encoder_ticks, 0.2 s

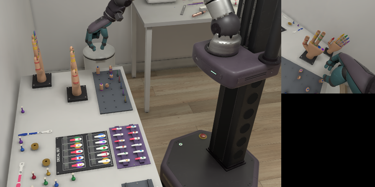R joints 80 40 58 106 -61 22 29, 507 -270 943, 1 -1 -100, 95 -31 1, 19, tips 15 30 124, 24 64 126, 6 63 125, -10 40 66, -21 39 59. Torso joints 653. Base. Camera 922 966 1629, -37 -72 -58, -90 44 1
2960,2498,2705,3251,1360,2298,2379,19,15,30,124,24,64,126,6,63,125,-10,40,66,-21,39,59,653,0,0,2048

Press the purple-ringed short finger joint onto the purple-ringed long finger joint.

3049,2552,2701,3294,1315,2243,2309,19,14,29,124,24,64,126,6,63,125,-10,40,65,-21,39,59,653,0,0,2048
